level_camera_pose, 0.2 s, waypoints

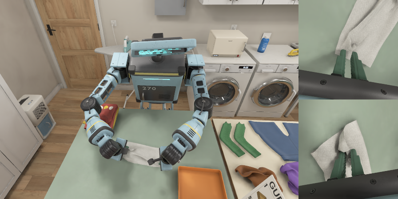R -148 848 597, 24 80 55, 29 -60 74, 12. L 52 844 513, -19 90 38, -5 -40 92, 13. Base. Camera 869, -1 62 78, 100 1 0
R463712399524580555529440574012 L513711378481590538495460592013 B500500500

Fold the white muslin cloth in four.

R463712399524580555529440574016 L513711378481590538496460592016
